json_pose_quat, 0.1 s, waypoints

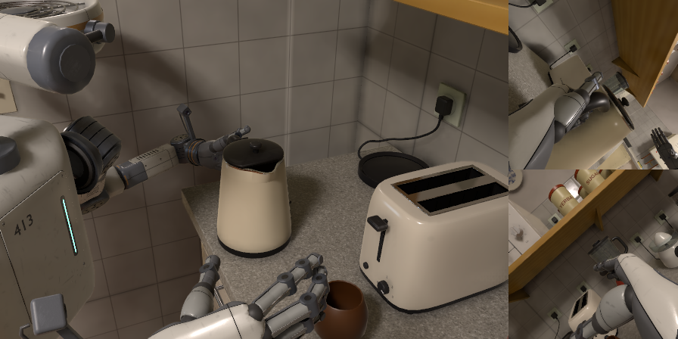R 424 -65 1215, 12 99 1, 95 -12 28, 96, tips 15 -12 123, 21 106 124, 4 106 125, -13 107 122, -28 104 102. L 230 402 1058, 36 -91 18, -92 -39 -11, 0, tips 66 -95 79, 22 -54 83, 5 -49 78, -12 -47 74, -29 -51 77. Camera 525 -431 1548, -24 83 -50, 96 27 -1
{"right": {"position": [0.424, -0.065, 1.215], "rotation": [0.394, -0.454, -0.536, -0.593], "gripper": 0.096, "thumb": [0.015, -0.012, 0.123], "index": [0.021, 0.106, 0.124], "middle": [0.004, 0.106, 0.125], "ring": [-0.013, 0.107, 0.122], "little": [-0.028, 0.104, 0.102]}, "left": {"position": [0.230, 0.402, 1.058], "rotation": [0.396, 0.511, -0.388, 0.657], "gripper": 0.000, "thumb": [0.066, -0.095, 0.079], "index": [0.022, -0.054, 0.083], "middle": [0.005, -0.049, 0.078], "ring": [-0.012, -0.047, 0.074], "little": [-0.029, -0.051, 0.077]}}

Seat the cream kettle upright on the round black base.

{"right": {"position": [0.425, -0.066, 1.215]}, "left": {"position": [0.230, 0.400, 1.057], "rotation": [0.399, 0.509, -0.391, 0.655], "thumb": [0.065, -0.096, 0.080], "index": [0.022, -0.053, 0.081], "middle": [0.005, -0.050, 0.076], "ring": [-0.012, -0.046, 0.071], "little": [-0.029, -0.050, 0.076]}}
